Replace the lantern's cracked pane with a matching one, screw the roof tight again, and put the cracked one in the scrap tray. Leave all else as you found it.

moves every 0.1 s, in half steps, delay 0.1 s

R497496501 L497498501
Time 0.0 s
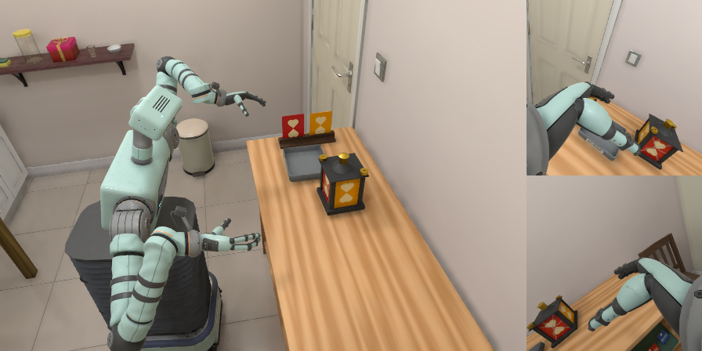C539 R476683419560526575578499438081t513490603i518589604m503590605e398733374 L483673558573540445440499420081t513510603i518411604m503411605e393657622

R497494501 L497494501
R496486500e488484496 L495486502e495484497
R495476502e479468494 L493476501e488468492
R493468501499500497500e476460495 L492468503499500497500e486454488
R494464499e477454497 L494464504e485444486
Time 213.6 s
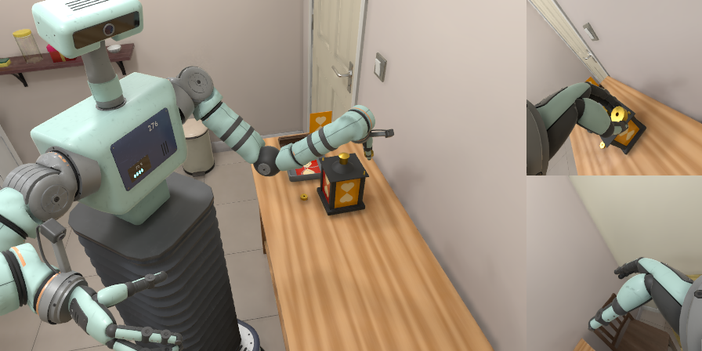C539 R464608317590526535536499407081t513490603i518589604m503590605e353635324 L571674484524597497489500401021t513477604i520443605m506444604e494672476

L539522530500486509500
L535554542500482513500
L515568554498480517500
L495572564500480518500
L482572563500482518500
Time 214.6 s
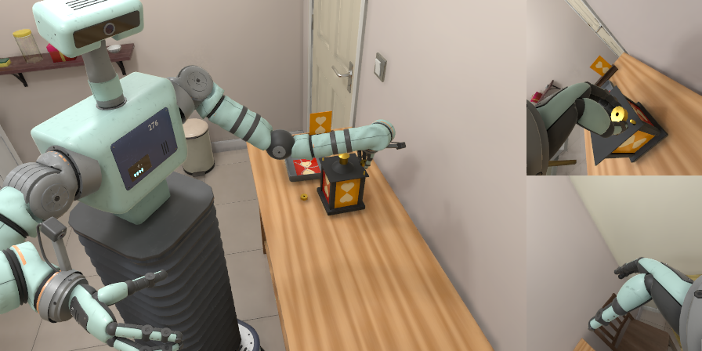C539 R464608317590526535537499407081t513490603i518589604m503590605e352635324 L574701504500600500517500401021t513477604i520443605m506444604e503664486

hold
hold
hold
L500504500
L502512496
L502514496
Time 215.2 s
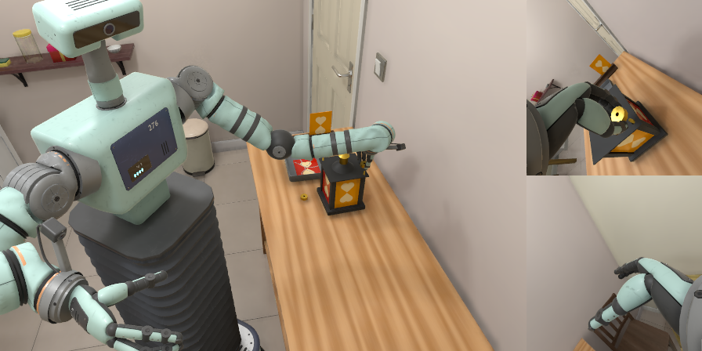C539 R464608317590526535537499407081t513490603i518589604m503590605e352635324 L574703504501600500518500402021t513477604i520443605m506444604e504664486

L501514498499500502500
L499510502
L499506502
L499504502
L499502502
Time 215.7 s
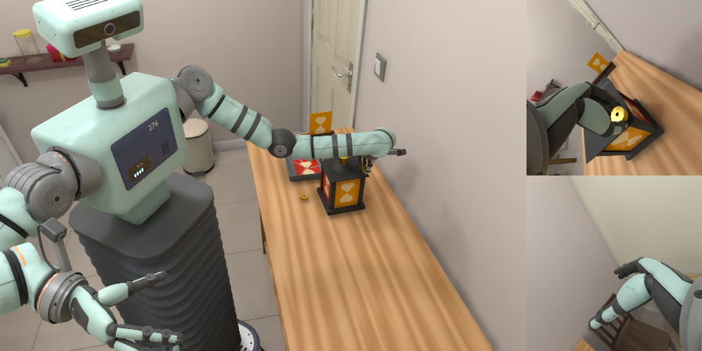C539 R464608317590526535537499407081t513490603i518589604m503590605e353635324 L575706503500600500518500402021t513477604i520443605m506444604e504663486

hold
hold
L497502501t502488497
L497504501500506500500
L498502504500534500500m499506498
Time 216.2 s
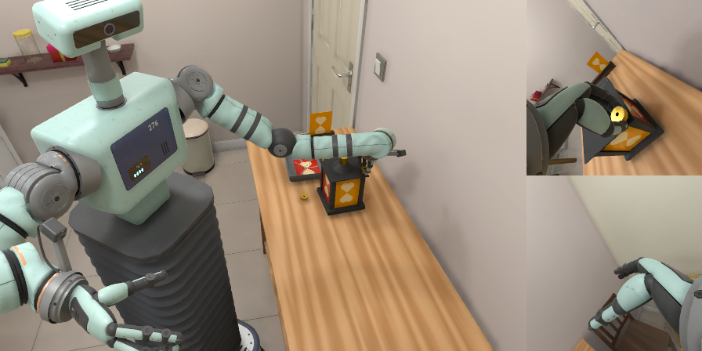C539 R464608317590526535537499407081t513490603i518589604m503590605e353635324 L575708503500600500518500402021t513477604i520443605m506444604e504663487

L501498503498566499500i499508498
L499498502498582499500e448562568
L499498502500588500500
L499498502500594500500
L499498502498596499500e458512607
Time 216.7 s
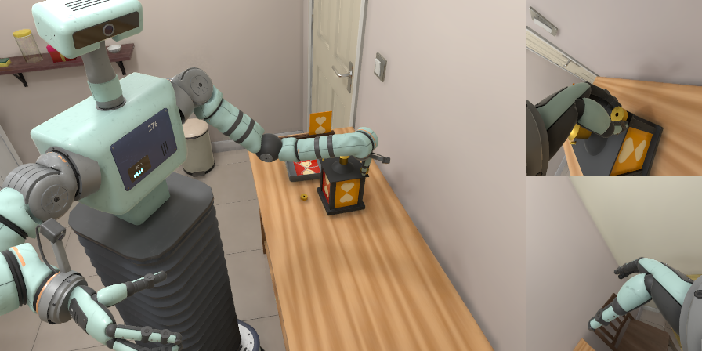C539 R464608317590526535537499407081t513490603i518589604m503590605e353635324 L575708504500600500459500409021t513477604i520443605m505444604e493676500

L500498500497596501500
L500498500499598502500
L500500500498598499500
L500498500497596501500
L500498500499594502500
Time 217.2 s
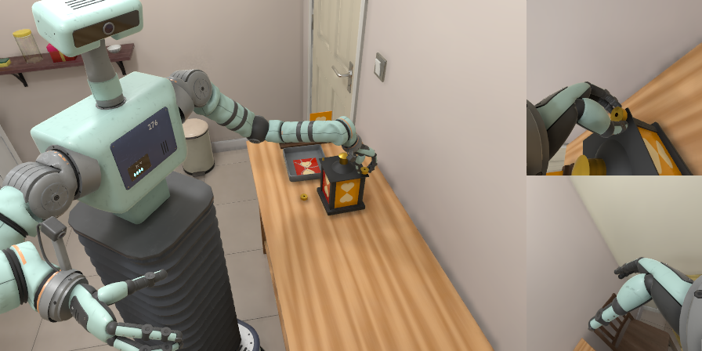C539 R464608318590526535537499407081t513490603i518589604m503590605e353635324 L575708504500600501402500478021t513477604i520443605m505444604e485674527

L498498499498592499500
L498498499498590499500
L500498500499588502500e527474500
L498498499499590502500
L498498499500594500500
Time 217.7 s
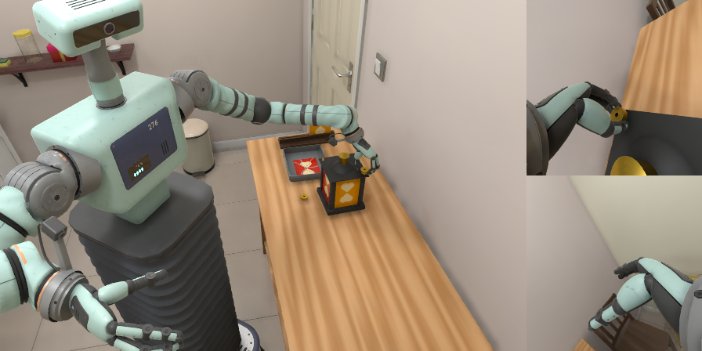C539 R464608318590526535537499407081t513490603i518589604m503590605e353635324 L575708504500600501420499561021t513477604i520443605m505444604e488664537

L497498501500594500500
L497498501500588500500
L497498501500566500500
L497498501500542500500
L497498501500520500500t500487497
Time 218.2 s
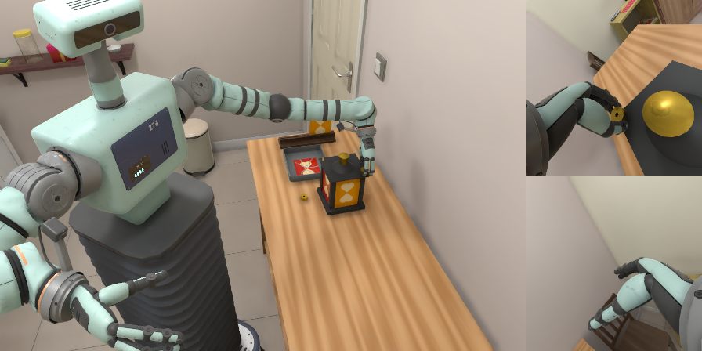C539 R465608317590526535536499407081t513490603i518589604m503590605e353635324 L575708504500600500488500599021t514477604i520443605m505444604e504654524

hold
hold
L497498501502500501500
hold
L497498501500500500500
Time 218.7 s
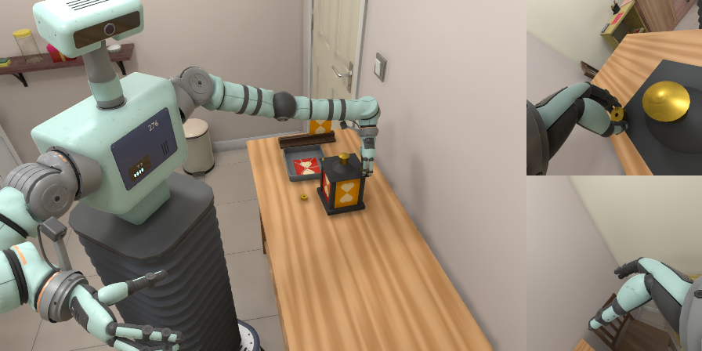C539 R464608317590526535537499407081t513490603i518589604m503590605e353635324 L575708504500600500498500600021t513477604i520443605m505444604e507651520

Lt500490498i499505499m500504499
Lt500497500i500502500m500501500
Lt500501500i500499500m500499500
Lt500501500i500499500m500499500
Lt500502500i500498500m500498500
Lt500502500i500498500m500498500
Lt500504500i500496500m500496500
Li500498500
Lt500503500i500498500
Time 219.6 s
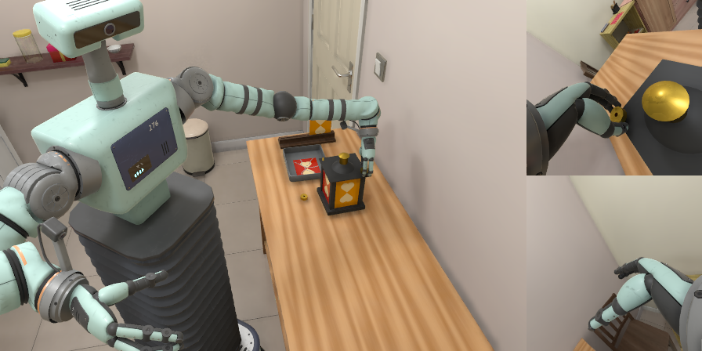C539 R464608317590526535537499407081t513490603i518589604m503590605e353635324 L575708504500600500497500600028t512481605i520440605m505441605e507651520

hold
Lm501499501
hold
L497496501500494500500
L499498502500460500500
L497498501500422500500
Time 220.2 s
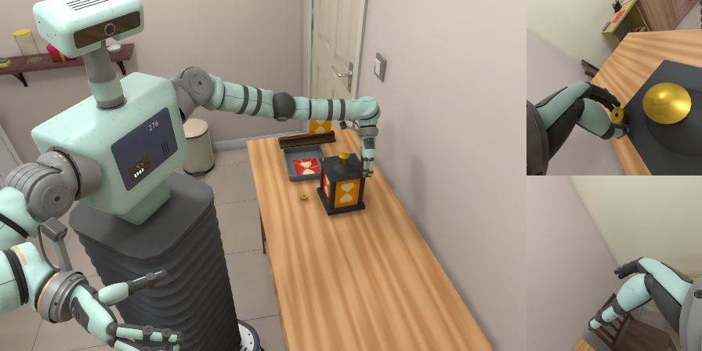C539 R464608317590526535537499407081t513490603i518589604m503590605e353635324 L576708504500600501491499600033t512484605i520438605m506438606e506652521

L495496502501404498500
L495496502499398497500e428538560
L496498498497400496500
L499498497499404497500
L499498497498406499500e476526499
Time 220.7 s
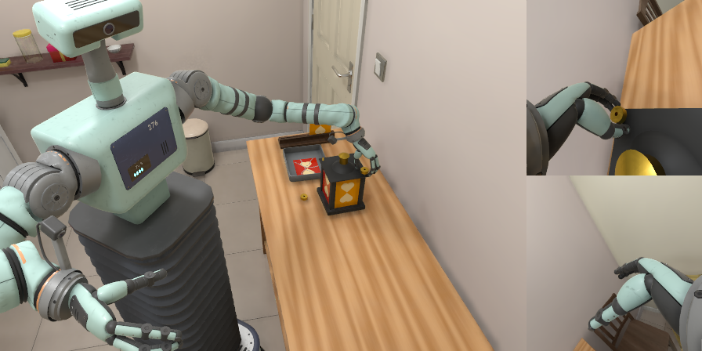C539 R464607318590526535537499407081t513490603i518589604m503590605e353635324 L575708504499600501416499554033t512484605i520438605m506438606e488663538

L499498497498406499500
L500496500501402498500
L501496503501396498500
L499496502500394500500
L499496502502392501500
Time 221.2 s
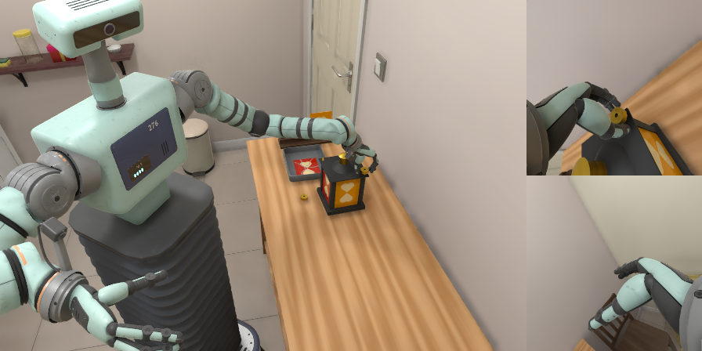C539 R464608317590526535536499407081t513490603i518589604m503590605e353635324 L575708504500600499407500464033t512484605i520438605m506438606e486672530

L499498502502392501500
L498498499502392501500
L498498499504392502500
L496500498504394502500
L495500497501420503500
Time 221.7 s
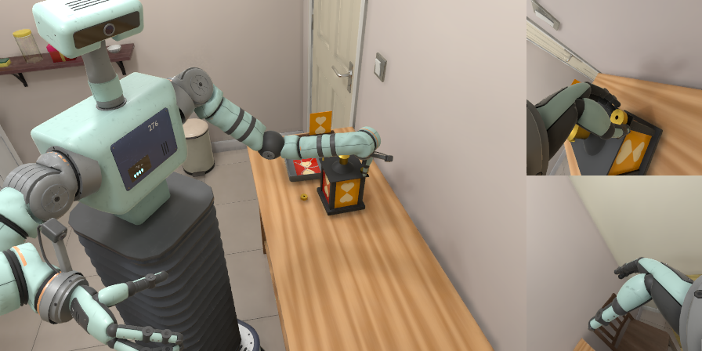C539 R464608317590526535536499407081t513490603i518589604m503590605e353635324 L576708504501600499484499401033t512484605i520438605m506438606e496673499

L495498497501450503500
L496496500502476501500
hold
L497498501499498502500
hold
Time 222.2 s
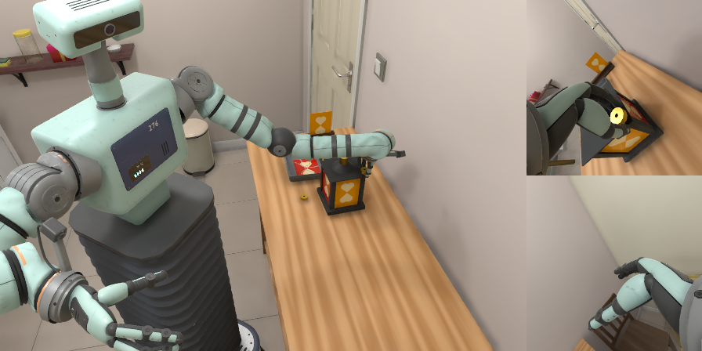C539 R464608317590526535537499407081t513490603i518589604m503590605e352635324 L575708504500600500517500401033t512484605i520438605m506438606e504664488

hold
Lt500497500i500502500m500503500
Lt500494500i500505500m500506500
Lt500494500i500505500
Lt500495500i500505500m500504500
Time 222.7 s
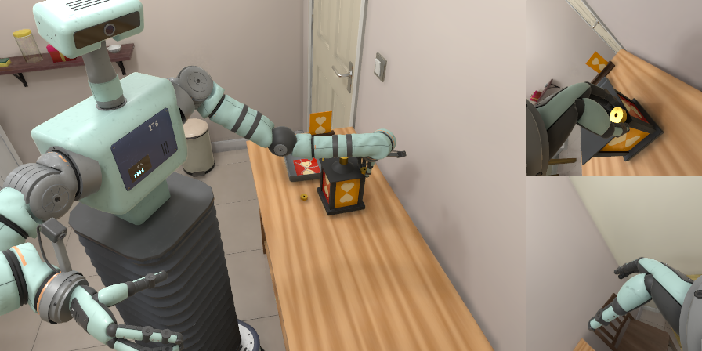C539 R464608317590526535537499407081t513490603i518589604m503590605e353635324 L575708504500600500518500402026t512480605i520441605m506442606e505663488

Lt501495499i500502500m500503499
Lt501491498i499503499m500504498
L497498501500504500500t501487496i499504498m499506497
L498498504501528498500i499505499
L498498504501560498500t501487497i499507499m500507498e459554547
L498496504500580500500t501486496m500507498
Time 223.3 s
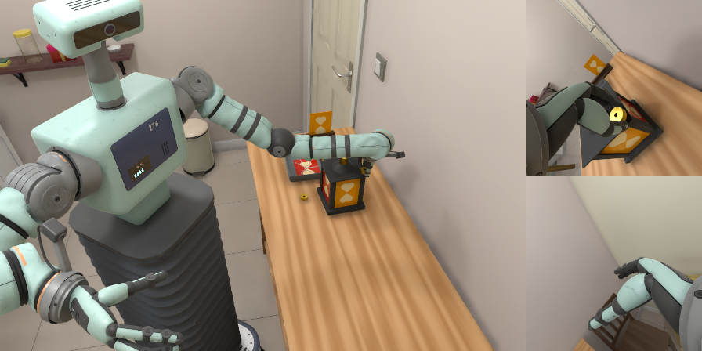C539 R464608317590526535537499407081t513490603i518589604m503590605e353635324 L575709504500600500508500400022t513478604i520443605m505443605e503666490

L498498504500588500500
L498498504500592500500
L498498504499598502500t500487496e461510610
L501498503499600502500
L499498502497598501500t500488497i500505498m500505498
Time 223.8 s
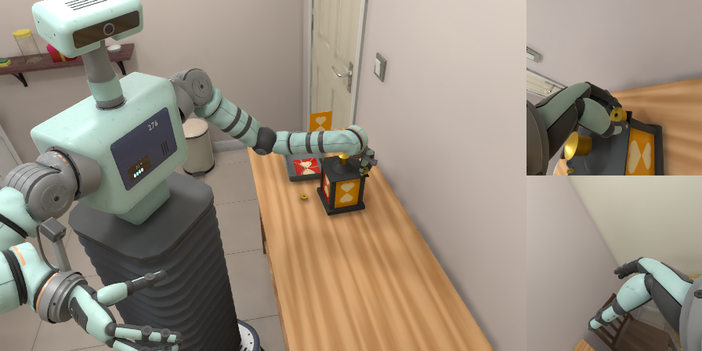C539 R464608317590526535537499407081t513490603i518589604m503590605e353635324 L575708504500600501432501427021t513478604i520444606m505444605e490676513

L498498504497598501500t500488497
L498498504497600501500t500487497
L499498502497598501500t500486496i499505499m500506498
L499498502498592499500
L499498502498588499500i499506499
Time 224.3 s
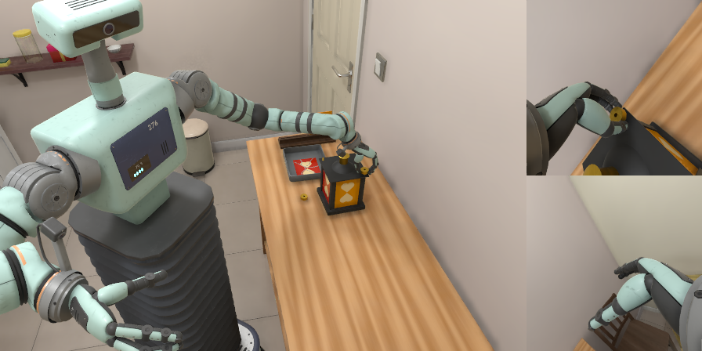C539 R464608317590526535537499407081t513490603i518589604m503590605e353635324 L575709504499600500401499512021t513477604i520444605m505444605e485668537

L501498503497586501500
L501498503499590502500
L501498503500594500500
L501498503500592500500
L502498501499588502500
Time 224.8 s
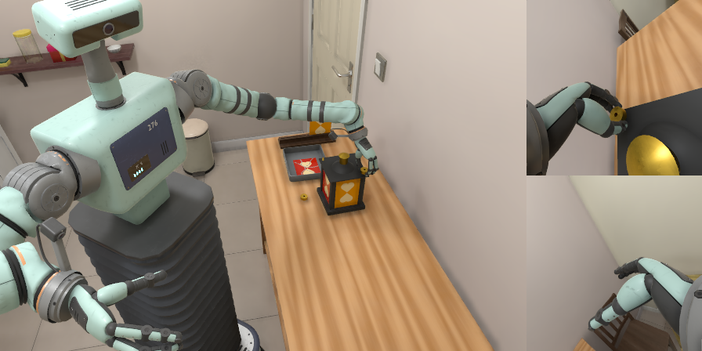C539 R464608317590526535536499407081t513490603i518589604m503590605e353635324 L575709504500600501444499583021t513477604i520443605m505444605e493660536

L500498500499570502500
L500496500500546500500
L499496502502526501500
hold
Lt498487497
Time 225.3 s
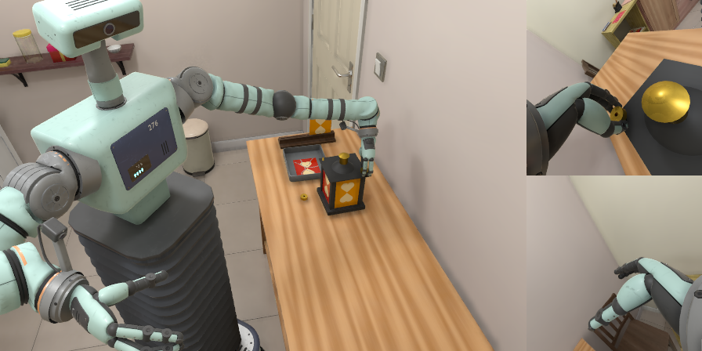C539 R464608317590526535537499407081t513490603i518589604m503590605e353635324 L575709504500600500497500600021t514477604i521443605m505444605e507650520

L497498501
hold
Lt498489497i499506498m501506498
Lt498493498i499503499m501503499
Lt499497500i500501500m500502500
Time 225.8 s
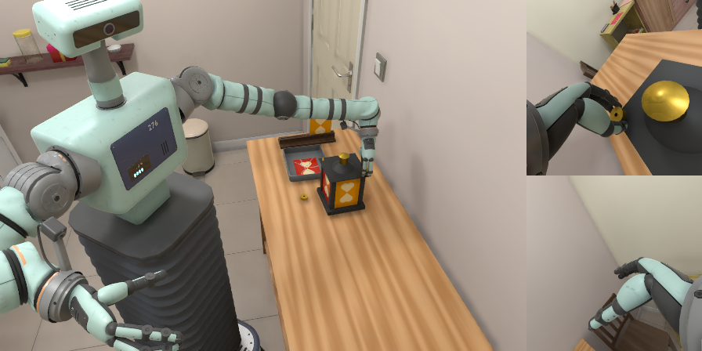C539 R464608317590526535537499407081t513490603i518589604m503590605e353635324 L575709504500600500498500600021t513477604i520444605m505444605e508650520

Lt501500500i500499500m499500500
Lt501500500i500499500m499499500
L499498502t500501500i500498500m500498500
Lt500502500i500498500m500498500
Lt500505500i500495500m500496500
Lm500496500
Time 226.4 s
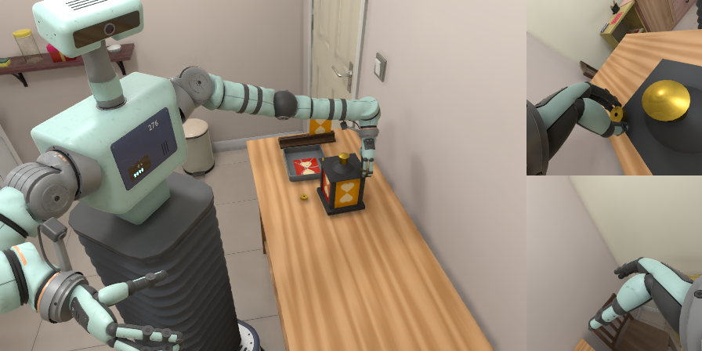C539 R464608317590526535537499407081t513490603i518589604m503590605e353635324 L575709504500600500498500600026t513480605i521441605m505442605e508650520

hold
Li499499500
L497496501498498499500
L499496502500470500500
L499498502500434500500
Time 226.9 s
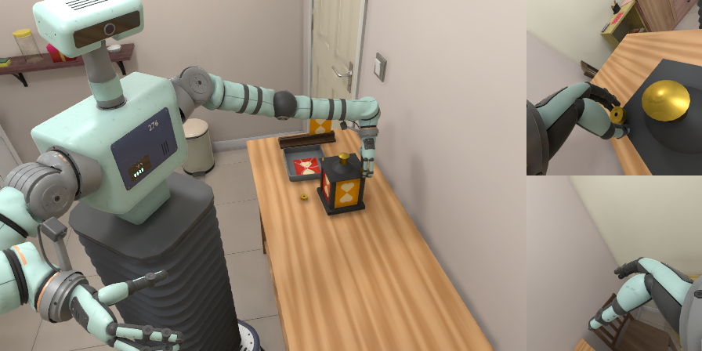C539 R464608317590526535537499407081t513490603i518589604m503590605e353635324 L576709504500600500493500600034t513484605i520437605m505438606e507650520

L496498500500414500500
L493496501499406497500e428538569
L496496500499408497500
L499496497499414497500
L499498497498418499500e471514517
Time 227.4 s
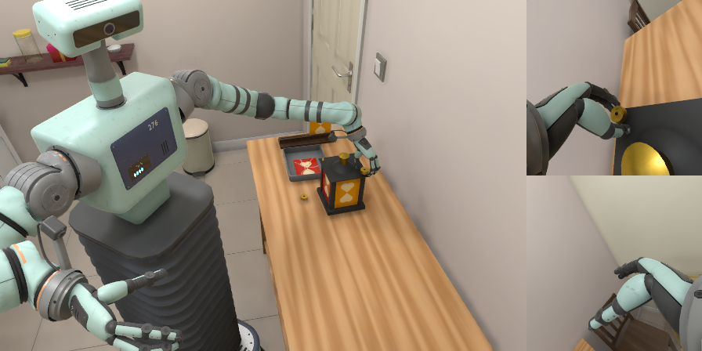C539 R464607318590526535537499407081t513490603i518589604m503590605e353635324 L575709504499600501423499563034t513484605i520437605m505438606e490660539

L499498497498422499500
L498498499501420498500
L498498499501414498500
L499496502498408499500
L499496502500404500500e513544424
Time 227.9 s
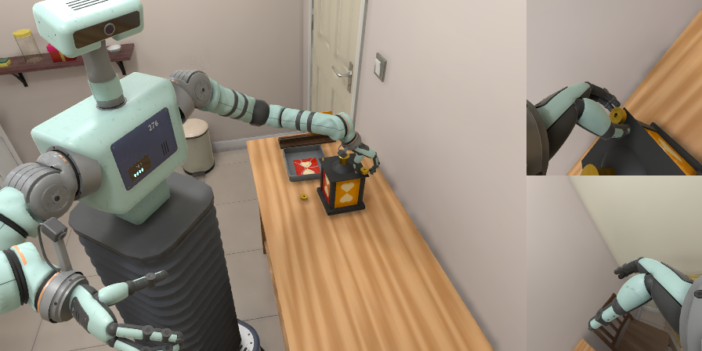C539 R464608317590526535536499407081t513490603i518589604m503590605e353635324 L575709504500600500401500490034t513484605i520437605m505438606e486666537

L498498499503402499500
L498498499503402499500
L498498499502402501500
L498498499502402501500
L497498501502404501500
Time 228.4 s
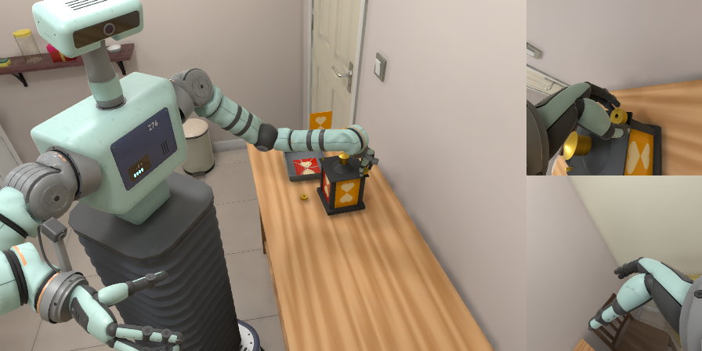C539 R464608317590526535536499407081t513490603i518589604m503590605e353635324 L576708504501600499449500414034t513484605i520437605m505438606e492675512

L497498501501404503500e555450407
L496498498501424503500
L495498497502450501500
L496498498500474500500
L497498501499492502500
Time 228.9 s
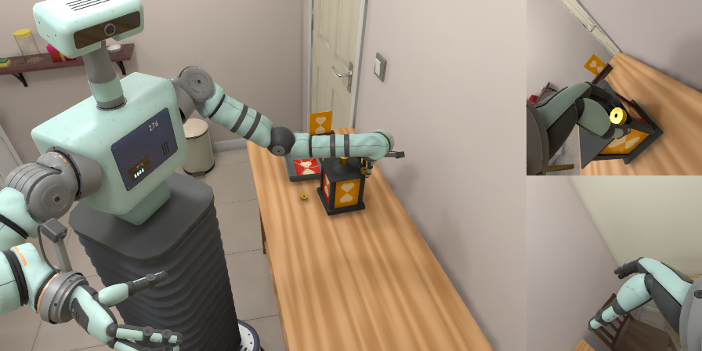C539 R464608317590526535536499407081t513490603i518589604m503590605e353635324 L575709504501600500516500401034t513484605i520437605m505438606e504665491

hold
L497498501500500500500
hold
Lt500497500i500501500m501502500
Lt500494500i500505500m501505500
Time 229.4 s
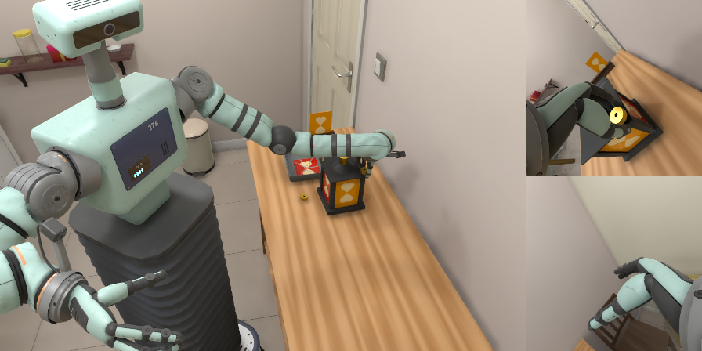C539 R464608317590526535537499407081t513490603i518589604m503590605e353635324 L575709503500600500517500402034t513484605i520437605m505438606e505663490

Lt500494500m500505500
Lt500495500i500505500m500505500
Lt500498500i500501500m500501500
Lt500493498i500502499m500503498
Lt501488497i500504499m500505498
Lt501486496i499505499m500506498
Li499506499m499507498
L498496504500524500500
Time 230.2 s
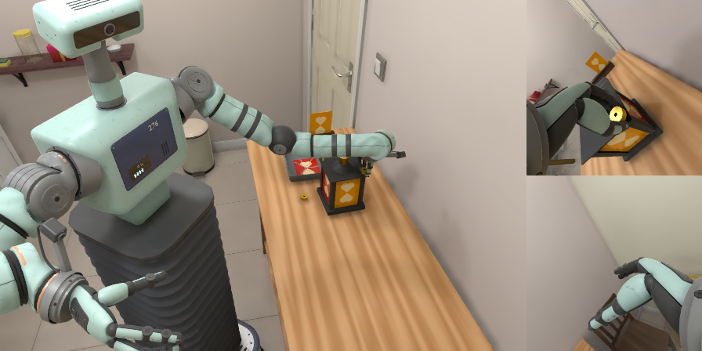C539 R464608317590526535537499407081t513490603i518589604m503590605e353635324 L575709503500600500517500401022t513477604i520443605m506442605e505663490

L498496504500560500500t500492498i500504499m500506498
L498496504500580500500t500490497i500504499e451554572
L498496504500588500500t500488497i500505499m500506498
L498498504500594500500t500486496m500506498
L499498502499598502500e462502613
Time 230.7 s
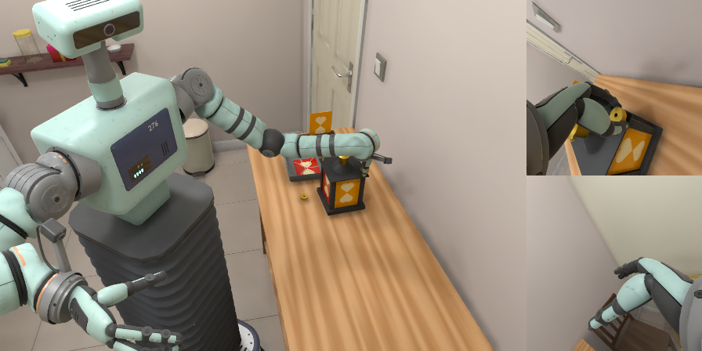C539 R464608317590526535537499407081t513490603i518589604m503590605e352635324 L575709504500600500464500407022t513478604i520444605m505443605e495674504

L499498502499600502500
L498498504497602501500
L499498502497602501500
L499498502497600501500
L499496502497596501500
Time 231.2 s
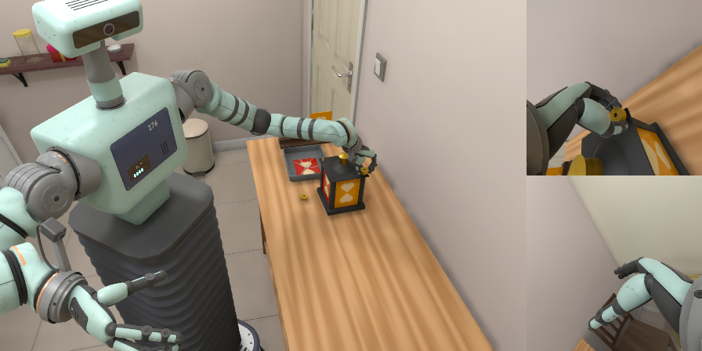C539 R464608317590526535537499407081t513490603i518589604m503590605e353635324 L575709503499600501403500475022t513478604i520444605m506443605e487670532

L499498502498592499500
L499498502498588499500
L499496502497584501500
L499496502497588501500
L501498503500592500500e545492455
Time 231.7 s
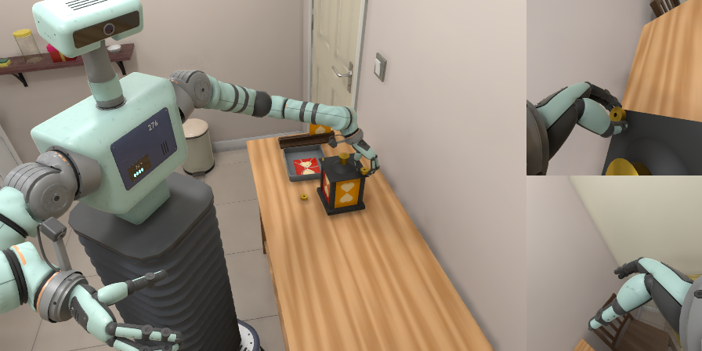C539 R464608317590526535537499407081t513490603i518589604m503590605e353635324 L575709504500600501418499557021t513477604i520444605m506443605e488659541

L501498503500592500500
L500498500499590502500
L500496500499574502500
L500496500500550500500
L498496499500526500500
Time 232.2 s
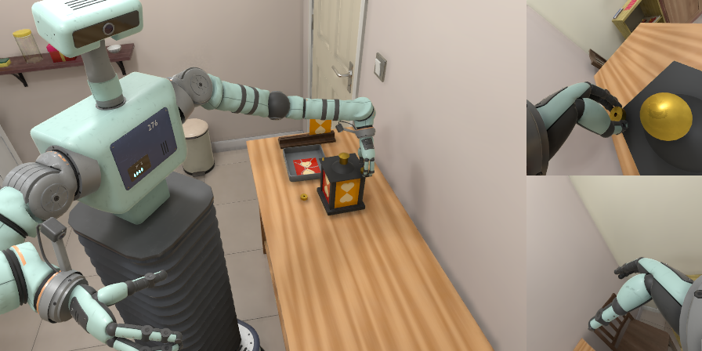C539 R464608317590526535536499407081t513490603i518589604m503590605e353635324 L575709504500600499486501599022t513477604i520443605m506443605e504653525

L497496501502510501500
hold
L498496499t500490498i499504499m499506498
Lt500491498m499505498
Lt500492498i499503499m500504499
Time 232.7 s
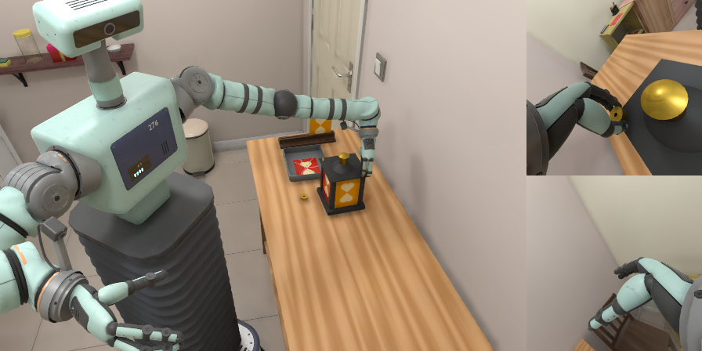C539 R464608317590526535537499407081t513490603i518589604m503590605e353635324 L575709504500600500498500600022t514477604i520443605m506443605e508650520

Lt500496499i500501500m500502500
Lt500499500i501500500m501500500
Lt500501500i500499500m500499500
Lt500501500i500498500m500498500
Lt500502500i500497500m500497500
Lt500503500i500496500m500496500
Lt500504500
hold
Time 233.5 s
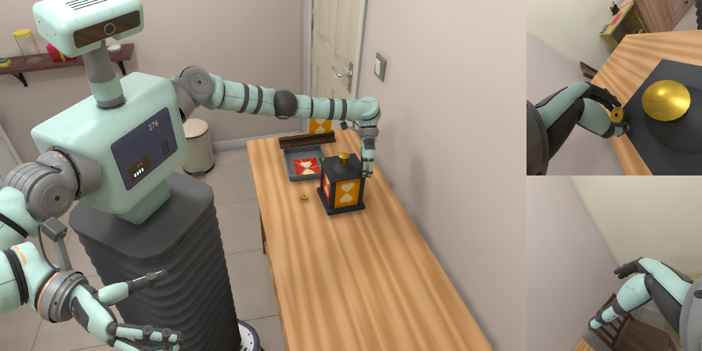C539 R464608317590526535537499407081t513490603i518589604m503590605e353635324 L575709504500600500498500600030t514482605i520439605m506439605e508650520

Lt499502500
L497498501500498500500i500499500
L499498502500472500500
L499498502500436500500
L495496502501414498500
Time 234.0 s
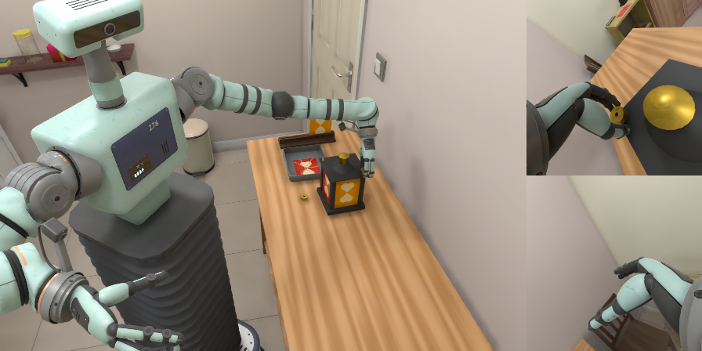C539 R465608317590526535537499407081t513490603i518589604m503590605e353635324 L576709504499600501482499598034t513484605i520437605m506438605e505652523

L495496502499406497500
L496496500496408498500
L497498496498414499500
L499498497499420497500e473508522
L499498497499424497500
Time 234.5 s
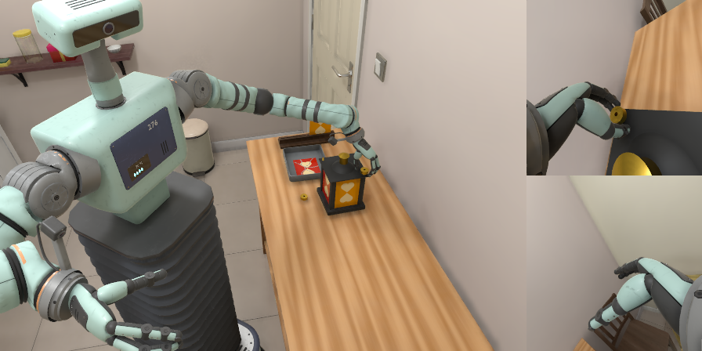C539 R464607318590526535537499407081t513490603i518589604m503590605e353635324 L575709504499600501415499552034t513484605i520437605m506438605e489658542

L498496499498420499500
L498496499500416500500
L499496502501410498500e504544451
L499496502501404498500
L500496500500402500500
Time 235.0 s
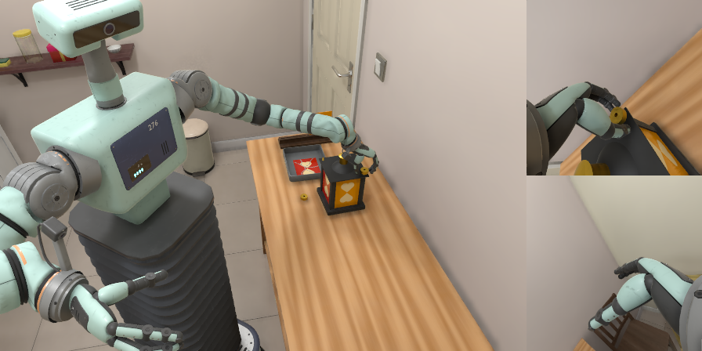C539 R464608317590526535536499407081t513490603i518589604m503590605e353635324 L575709504500600499403500475034t513484605i520437605m506438605e487665537

L500498500502402501500
L498498499502402501500
L498498499502402501500
L498498499502402501500
L496498498502402501500e553460397
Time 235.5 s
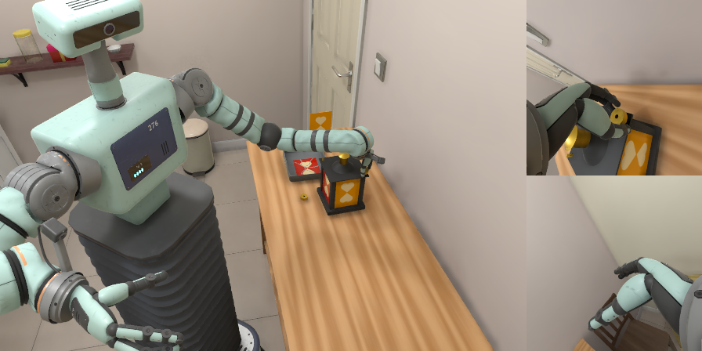C539 R464608317590526535536499407081t513490603i518589604m503590605e353635324 L576709504501600499463499407034t513484605i520437605m506438605e495673510

L495498497502420501500
L496498498501446503500
L496500500501472503500
L496498503502490501500
hold
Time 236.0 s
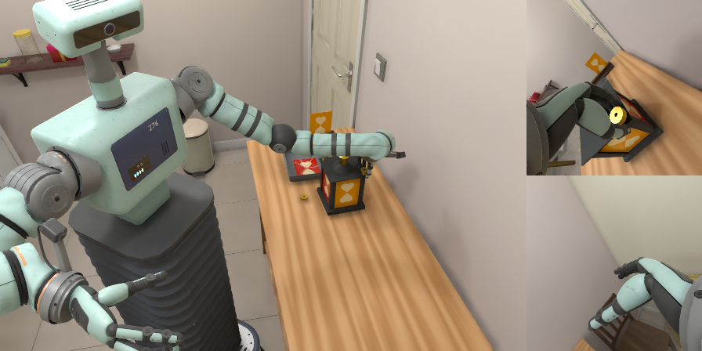C539 R464608317590526535536499407081t513490603i518589604m503590605e352635324 L575709503500600500517500401034t513484605i520437605m506438605e505663493

hold
Lt500499500m500501500
Lt500494500i500505500m500505500
hold
Lt500495500i500505500m500505500
Lt500499500i499500500m500501500
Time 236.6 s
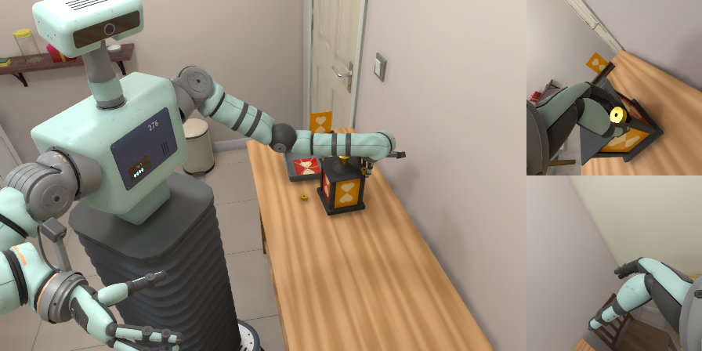C539 R464608317590526535537499407081t513490603i518589604m503590605e353635324 L575709503500600501517501401026t513480605i520441605m506441606e505663492

Lt500495499i499501500m500503499
Lt500493498i499502499
L499498502498522499500t500495499i500502500
L499496502498556499500t500493499i500503500m500505499
L498496504500578500500t500492498i500504499m500506498e455550574
L498498504500588500500t501491498
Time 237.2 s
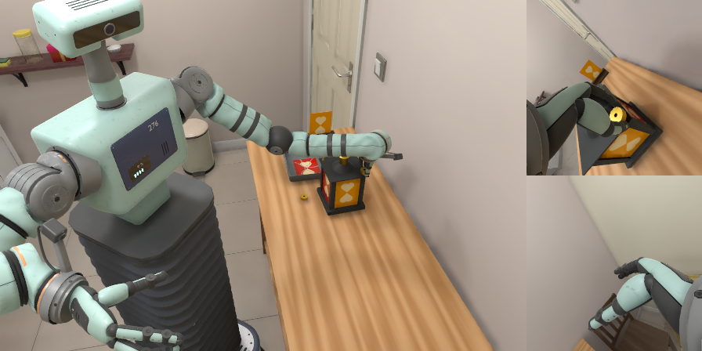C539 R464608317590526535537499407081t513490603i518589604m503590605e353635324 L575709503500600500497500400023t513478605i520443605m506442606e501668497

L496498503499594502500t501489497i500504499m500506498
L497498501499598502500t501487497m499506498e464496614
L499498502497600501500t500486496i499505499m499507497
L498498504497602501500
L499498502497602501500
